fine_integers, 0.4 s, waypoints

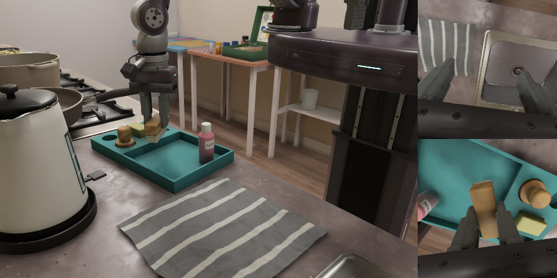R 408 -268 1009, 0 0 -100, 65 -76 0, 28. L 365 195 1248, 0 0 -100, 0 100 0, 94. Base. Camera 759 354 1276, -58 -71 -41, -78 63 0
40795,-26849,100865,-29441,-10962,-79,2820,36507,19463,124826,1,-31395,-6,9400,0,0,0

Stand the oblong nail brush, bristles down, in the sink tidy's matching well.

38161,-31871,102069,-26380,-17051,6,2218,36536,19420,124827,1,-31403,-16,9400,-2,-5,0
